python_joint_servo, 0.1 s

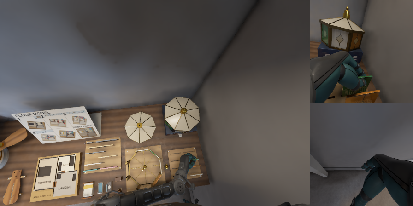R joints -36 -2 -10 36 114 21 16, -156 -222 627, 22 31 -93, -50 -78 -38, 96, tips 15 -12 123, 21 106 124, 4 106 125, -13 107 122. L joints -2 -4 -89 58 101 41 -19, 143 -253 849, 5 -75 -65, -100 -1 -6, 0, tips 16 -40 124, 22 -53 126, 4 -53 125, -13 -52 122. Torso joints 682. Base. Head -7 69. Camera 216 -7 1740, 36 -4 -93, -12 -99 0
right.servo_j([-0.628, -0.033, -0.173, 0.620, 1.996, 0.372, 0.283])
right.gripper.move(0.096)
right.move_thumb(0.015, -0.012, 0.123)
right.move_index(0.021, 0.106, 0.124)
right.move_middle(0.004, 0.106, 0.125)
right.move_ring(-0.013, 0.107, 0.122)
left.servo_j([-0.028, -0.062, -1.557, 1.012, 1.758, 0.715, -0.338])
left.gripper.move(0.000)
left.move_thumb(0.016, -0.040, 0.124)
left.move_index(0.022, -0.053, 0.126)
left.move_middle(0.004, -0.053, 0.125)
left.move_ring(-0.013, -0.052, 0.122)
torso.move(0.682)
base.move(0.000, 0.000, 0.000)
head.move(-0.118, 1.200)

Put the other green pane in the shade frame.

right.servo_j([-0.628, -0.032, -0.174, 0.620, 1.995, 0.372, 0.285])
left.servo_j([-0.032, -0.057, -1.554, 1.025, 1.763, 0.716, -0.348])
left.move_thumb(0.020, -0.076, 0.104)
left.move_index(0.019, -0.030, 0.115)
left.move_middle(0.005, -0.043, 0.120)
left.move_ring(-0.012, -0.045, 0.120)
